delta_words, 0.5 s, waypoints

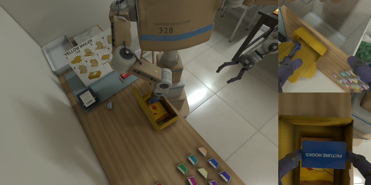R 11 836 406, -13 97 22, 87 0 50, 68, tips 0 -44 146, 0 41 146. L 412 719 466, -69 70 -20, 70 57 -43, 80, tips 0 49 147, 0 -48 147. Base. Camera 950, -10 88 47, 99 11 0

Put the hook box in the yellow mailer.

R left 15 down 22 near 8 tipaway 0 close 15t500515498i500475495 L right 0 open 1t500500500i500500500 B500500500
